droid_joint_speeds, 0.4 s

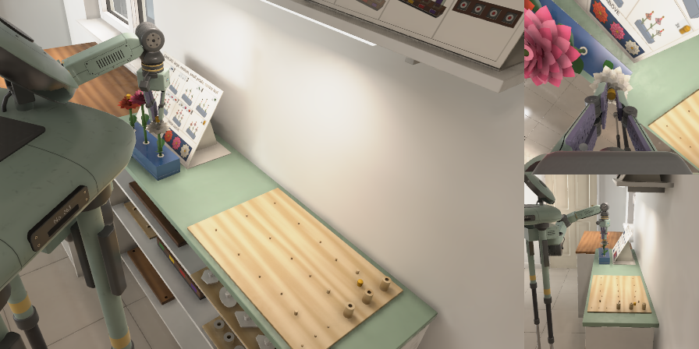R joints -59 109 68 96 68 109 128, 694 58 223, 0 -1 -100, 13 -99 1, 12. Torso joints 613. Base. Camera -362 -563 878, 78 19 -59, 29 -95 7

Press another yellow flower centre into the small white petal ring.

[-0.01, -0.03, 0.03, 0.04, 0.02, -0.03, -0.01, 0.94, 0.000, 0.000, 0.000, 0.000]
